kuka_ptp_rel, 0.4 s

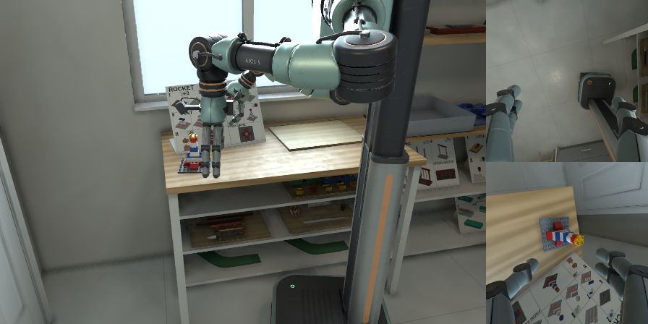R joints -18 -2 128 0 -74 -7, 448 -227 222, 60 2 -80, 80 10 60, 82, tips 0 -50 145, 12 49 147, -12 49 147. L joints -8 79 126 77 -90 125, 368 396 335, 0 0 -100, 0 -100 0, 126, tips 0 75 145, 12 -74 147, -12 -74 147. Torso joints 853. Base. Camera 228 1218 717, 9 -90 -43, -100 -9 -1

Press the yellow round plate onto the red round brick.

END
